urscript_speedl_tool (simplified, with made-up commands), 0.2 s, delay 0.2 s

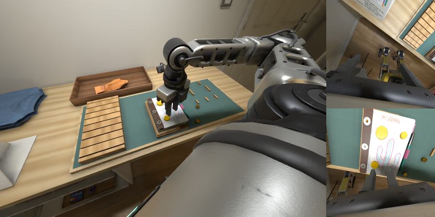R 34 317 283, 0 100 0, 71 0 70, 28. L -357 64 -49, 0 100 0, 75 0 66, 110. Base. Head -41 48. Camera 427, 0 74 68, 100 0 0

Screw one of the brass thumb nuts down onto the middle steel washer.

right: speedl(in_tool([-0.125, 0.096, -0.001, 0.02, 0.01, -1.77]), a=5)
right: rq_move(189)
left: speedl(in_tool([0.000, 0.000, 0.000, 0.00, 0.00, 0.00]), a=5)
left: rq_move(0)
set_base([0.000, 0.000, 0.00])
set_head([0.00, 0.00])
